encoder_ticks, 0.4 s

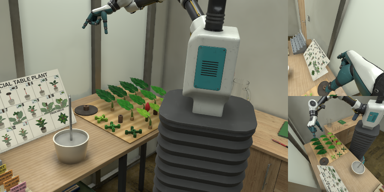R joints -32 132 77 11 37 131, 581 -372 480, 10 37 -92, 98 13 15, 72, tips 15 -12 123, 15 106 124, 6 44 75, -10 40 66, -22 39 60. Torso joints 436. Base. Camera 1 1142 823, 18 -90 -40, -97 -22 6
1680,3546,2930,2168,2467,3543,72,15,-12,123,15,106,124,6,44,75,-10,40,66,-22,39,60,436,0,0,2048

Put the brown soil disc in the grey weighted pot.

1682,3538,2927,2165,2470,3541,72,15,-12,123,16,106,124,6,44,75,-10,41,67,-21,40,61,436,16,36,2140
